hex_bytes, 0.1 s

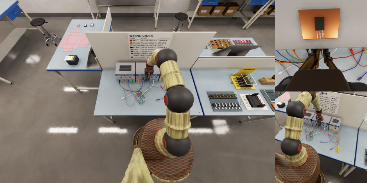R 120 979 654, 0 100 1, 100 0 1, 11. Base. Head 0 63. Camera 1084, 0 90 45, 100 0 0

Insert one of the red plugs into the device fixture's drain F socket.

800800800800800800CD5800800800800800
